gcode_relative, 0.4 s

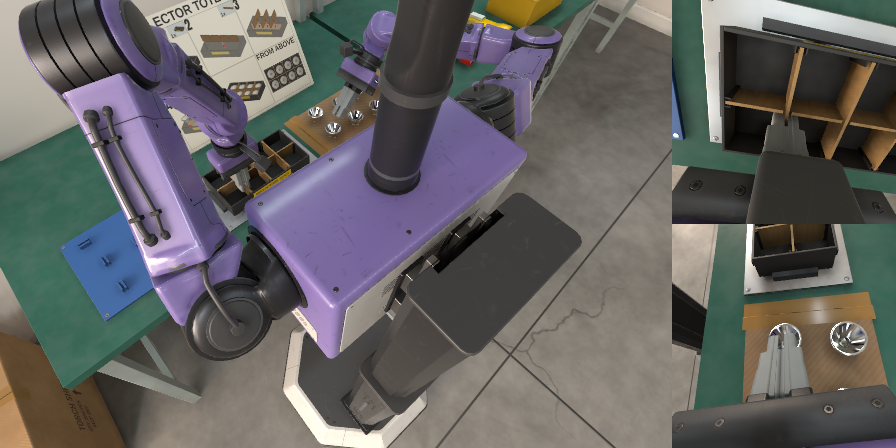R 429 -253 60, -10 70 -71, 99 14 0, 4. L 409 58 35, 0 0 -100, 5 -100 0, 2. Base. Camera -120 245 726, 38 -35 -86, -64 -76 3

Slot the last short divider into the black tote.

T1 G91 G1 X-3.3 Y17.2 Z-17.8 A0.0 B0.0 C0.0 S6.9
T2 G91 G1 X0.0 Y0.0 Z0.0 A0.0 B0.0 C0.0 S0.0
